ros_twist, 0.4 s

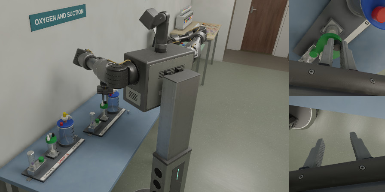R 357 -399 283, 0 0 -100, 75 -66 0, 52. L 523 29 154, 1 -1 -100, -54 -84 0, 14. Base. Camera -844 939 1052, 65 -61 -46, -67 -74 6

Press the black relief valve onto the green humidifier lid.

right_twist: {linear: {x: 0.000, y: 0.000, z: 0.000}, angular: {x: 0.00, y: 0.00, z: 0.00}}
right_gripper: {position: 0.052}
left_twist: {linear: {x: 0.000, y: 0.000, z: 0.015}, angular: {x: 0.00, y: 0.00, z: 0.00}}
left_gripper: {position: 0.000}
cmd_vel: {linear: {x: 0.000, y: 0.000}, angular: {z: 0.000}}
